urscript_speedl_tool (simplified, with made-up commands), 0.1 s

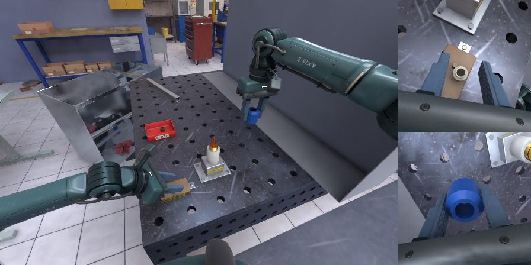R 169 288 447, 0 100 0, -96 -1 -27, 42. L -73 438 296, 60 68 42, 58 0 -81, 40. Base. Head 6 39. Camera 505, 0 63 78, 100 0 0

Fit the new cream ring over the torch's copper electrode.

right: speedl(in_tool([0.000, 0.000, 0.000, 0.00, 0.00, 0.00]), a=5)
right: rq_move(184)
left: speedl(in_tool([-0.014, -0.001, 0.014, -0.03, 0.00, 0.03]), a=5)
left: rq_move(161)
set_base([0.000, 0.000, 0.00])
set_head([0.00, 0.00])
